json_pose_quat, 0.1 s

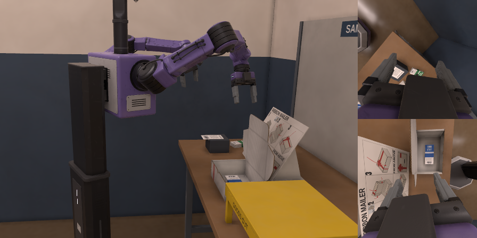R 482 -330 351, -12 -35 -93, -95 31 0, 74. L 612 249 357, 26 13 -96, 95 12 28, 94. Base. Camera -567 -1320 603, 56 79 -24, 82 -57 2
{"right": {"position": [0.482, -0.330, 0.351], "rotation": [0.154, 0.576, -0.795, 0.110], "gripper": 0.074}, "left": {"position": [0.612, 0.249, 0.357], "rotation": [0.056, 0.648, 0.747, 0.138], "gripper": 0.094}, "base": [0.000, 0.000, 0.000]}

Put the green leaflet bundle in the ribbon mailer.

{"right": {"position": [0.482, -0.329, 0.352], "rotation": [0.154, 0.576, -0.795, 0.111]}, "left": {"position": [0.611, 0.251, 0.357]}, "base": [0.029, 0.002, 0.112]}
